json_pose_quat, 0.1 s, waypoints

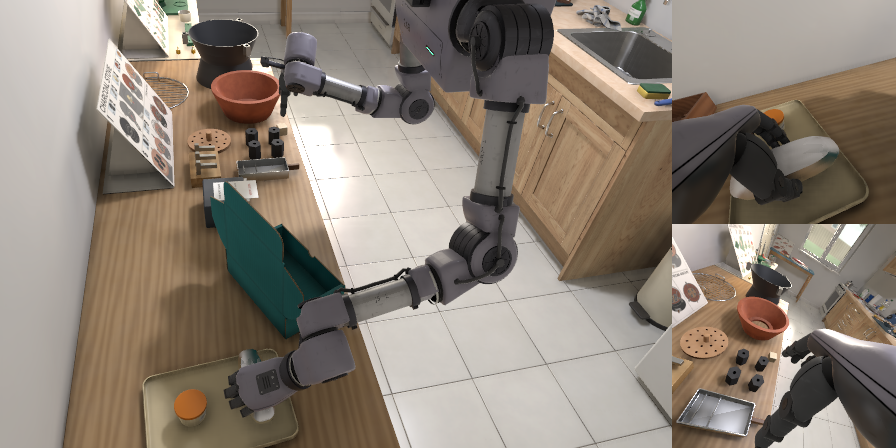R 274 -364 1039, 13 -3 -99, -23 -97 0, 96, tips 15 -12 123, 26 105 124, 5 106 125, -16 106 122, -40 102 103. L 467 369 862, 2 -40 -92, -100 -8 1, 47, tips 15 -15 124, 23 -77 126, 5 -77 125, -13 -77 121, -34 -75 109. Base. Camera 522 896 1748, -24 -70 -67, -96 26 8
{"right": {"position": [0.274, -0.364, 1.039], "rotation": [0.007, 0.991, -0.114, 0.067], "gripper": 0.096, "thumb": [0.015, -0.012, 0.123], "index": [0.026, 0.105, 0.124], "middle": [0.005, 0.106, 0.125], "ring": [-0.016, 0.106, 0.122], "little": [-0.040, 0.102, 0.103]}, "left": {"position": [0.467, 0.369, 0.862], "rotation": [0.143, 0.718, -0.665, 0.148], "gripper": 0.047, "thumb": [0.015, -0.015, 0.124], "index": [0.023, -0.077, 0.126], "middle": [0.005, -0.077, 0.125], "ring": [-0.013, -0.077, 0.121], "little": [-0.034, -0.075, 0.109]}, "base": [0.000, 0.000, 0.000]}

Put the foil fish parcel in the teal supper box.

{"left": {"position": [0.483, 0.382, 0.959], "rotation": [0.129, 0.770, -0.604, 0.160], "gripper": 0.032, "thumb": [0.016, -0.033, 0.122], "index": [0.022, -0.067, 0.124], "middle": [0.005, -0.071, 0.124], "ring": [-0.013, -0.076, 0.121], "little": [-0.034, -0.074, 0.109]}, "base": [0.000, 0.000, 0.001]}
